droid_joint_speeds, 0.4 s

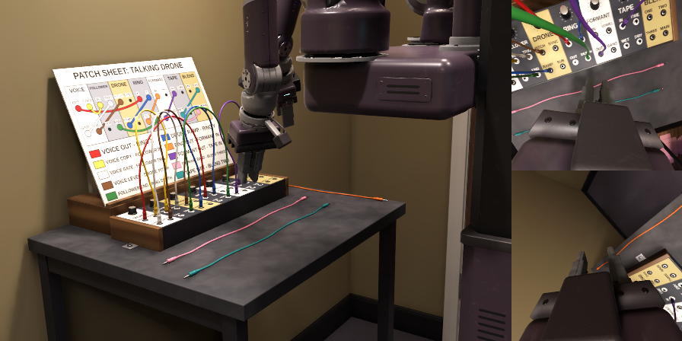R joints 2 35 39 84 99 -29 23, 498 -314 180, 23 -49 -84, -71 51 -49, 40. L joints -32 47 27 106 5 -22 0, 394 -13 103, 32 -16 -93, -46 -89 0, 15. Torso joints 845. Base. Camera -351 953 409, 58 -78 -24, -80 -59 -3

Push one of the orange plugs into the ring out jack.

[-0.01, 0.33, -0.22, -0.38, 0.42, -0.02, 0.22, 0.58, 0.00, 0.00, 0.00, 0.00, 0.00, 0.00, 0.00, 0.84, 0.000, 0.000, 0.000, 0.000]
